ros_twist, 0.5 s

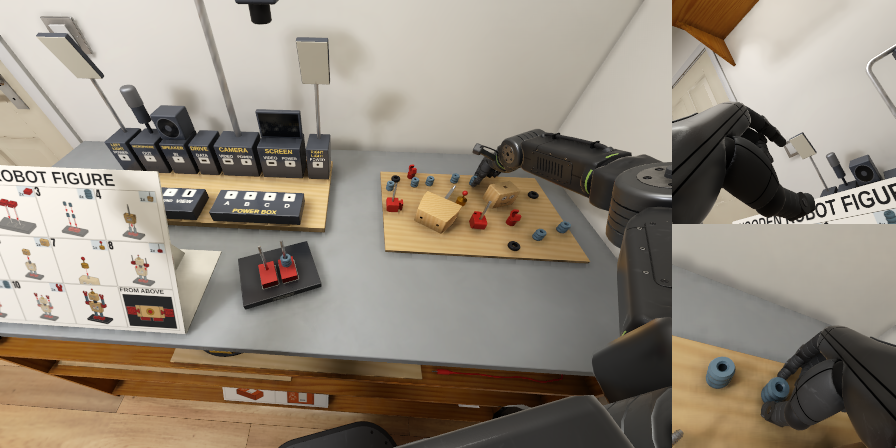R 642 -540 857, 13 16 -98, 78 -63 0, 15, tips 12 20 105, 13 59 105, 6 37 62, -8 34 55, -18 33 50. L 460 361 1177, 78 -19 -60, -62 -13 -77, 36, tips 13 -6 104, 13 -73 105, 5 -37 62, -8 -34 55, -18 -33 50. Base. Head -12 48. Camera 130 -17 1348, 65 -14 -74, -21 -98 0

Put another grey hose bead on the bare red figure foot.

right_twist: {linear: {x: 0.000, y: 0.000, z: 0.000}, angular: {x: 0.00, y: 0.00, z: 0.00}}
right_gripper: {position: 0.000}
right_thumb: {thumb_x: 0.000, thumb_y: 0.007, thumb_z: 0.000}
right_index: {index_x: 0.000, index_y: -0.006, index_z: 0.000}
right_middle: {middle_x: 0.000, middle_y: 0.000, middle_z: 0.000}
right_ring: {ring_x: 0.000, ring_y: 0.000, ring_z: 0.000}
right_little: {little_x: 0.000, little_y: 0.000, little_z: 0.000}
left_twist: {linear: {x: 0.000, y: 0.000, z: 0.000}, angular: {x: 0.00, y: 0.00, z: 0.00}}
left_gripper: {position: 0.037}
left_thumb: {thumb_x: 0.000, thumb_y: 0.000, thumb_z: 0.000}
left_index: {index_x: 0.000, index_y: 0.000, index_z: 0.000}
left_middle: {middle_x: 0.000, middle_y: 0.000, middle_z: 0.000}
left_ring: {ring_x: 0.000, ring_y: 0.000, ring_z: 0.000}
left_little: {little_x: 0.000, little_y: 0.000, little_z: 0.000}
cmd_vel: {linear: {x: 0.000, y: 0.000}, angular: {z: 0.000}}
head: {pan: 0.00, tilt: 0.00}
